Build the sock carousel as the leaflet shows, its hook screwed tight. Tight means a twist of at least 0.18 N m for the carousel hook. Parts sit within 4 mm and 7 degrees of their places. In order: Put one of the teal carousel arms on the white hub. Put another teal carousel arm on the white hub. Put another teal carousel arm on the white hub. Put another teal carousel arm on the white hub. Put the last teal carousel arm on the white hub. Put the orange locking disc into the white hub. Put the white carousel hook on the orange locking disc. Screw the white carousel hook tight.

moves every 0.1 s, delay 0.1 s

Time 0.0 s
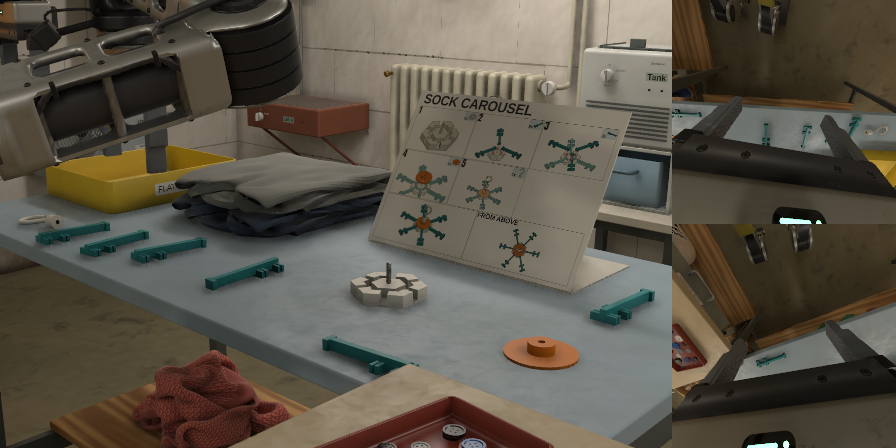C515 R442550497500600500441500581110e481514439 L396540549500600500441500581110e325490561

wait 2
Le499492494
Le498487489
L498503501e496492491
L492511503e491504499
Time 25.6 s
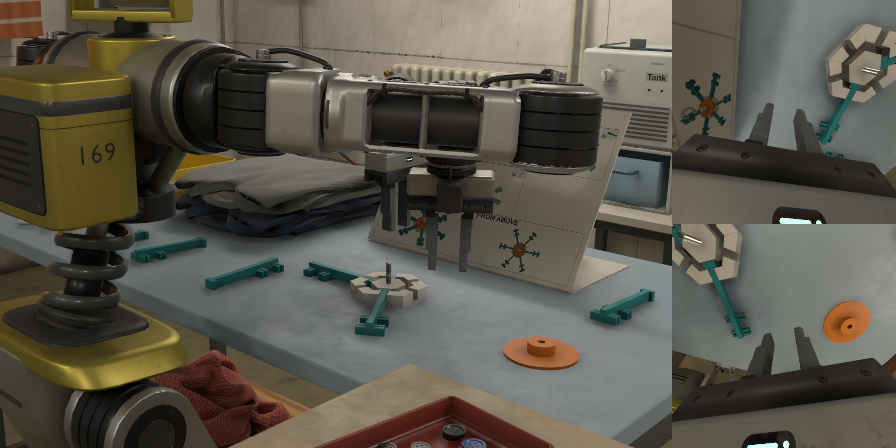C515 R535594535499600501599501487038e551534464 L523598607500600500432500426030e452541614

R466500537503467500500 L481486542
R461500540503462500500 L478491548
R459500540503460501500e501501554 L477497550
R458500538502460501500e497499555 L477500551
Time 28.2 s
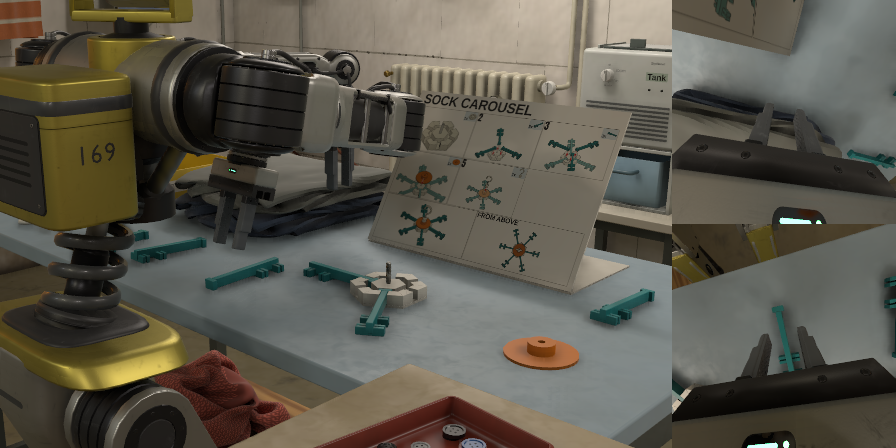C515 R456602588478595479429500571038e517547547 L500594656500600500432500426030e434537628

R507522502
R505521501500500499500
R503519501
R501516501500500500500
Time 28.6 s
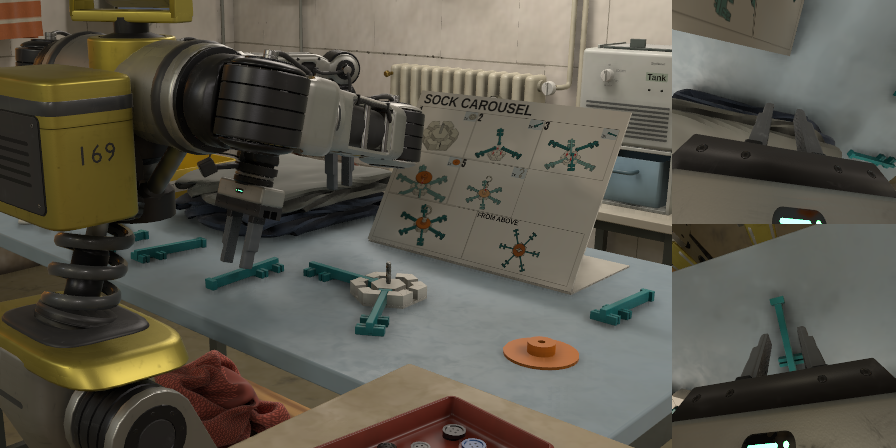C515 R459611589479595479430500571038e517550546 L500594656500600500432500426030e434537628

R500509500
hold
hold
R500500500500500500462
hold
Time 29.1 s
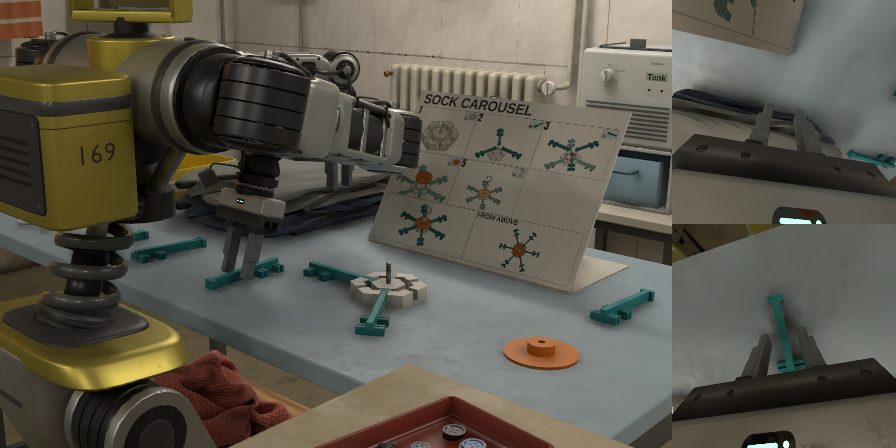C515 R459614589479595479430500571038e516553546 L500594656500600500432500426030e434537628

hold
hold
hold
hold
R500489500 L495489502501495501508
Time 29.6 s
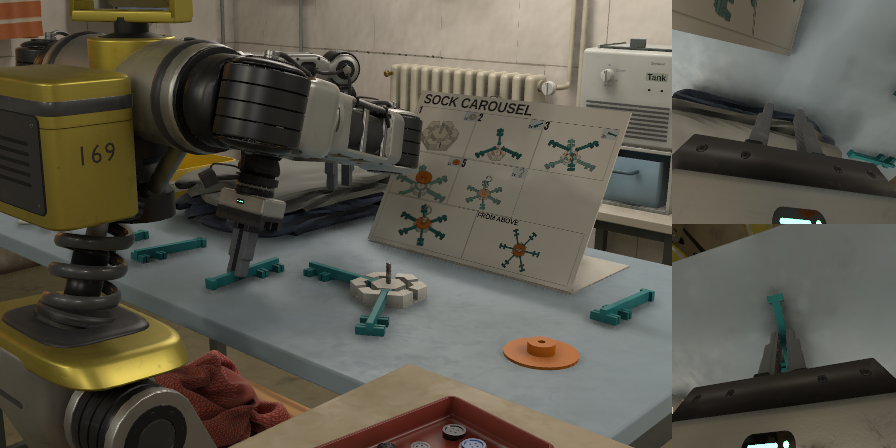C515 R459614589479595479430500571009e516553546 L500594656500600500432500426030e434537628

R500476500500501500500 L487478504501490502500
R503464499500503500500 L476468505502483503500
R509460498500505500500 L465466506502478504500
R526471496499507501500 L454475504502476504500
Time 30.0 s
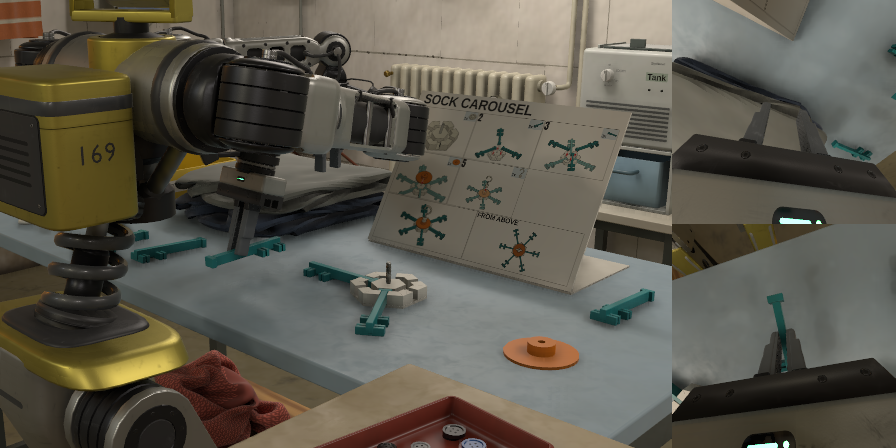C515 R460603589478595480432500573009e518548546 L493584658497600502448500415038e429533630

R544488493499508501500 L446489501502476504500
R553498491499508501500 L442497499501477505500
R555499491499508500500 L441499497500477505500
R554500491499508500500 L441500495500477505500
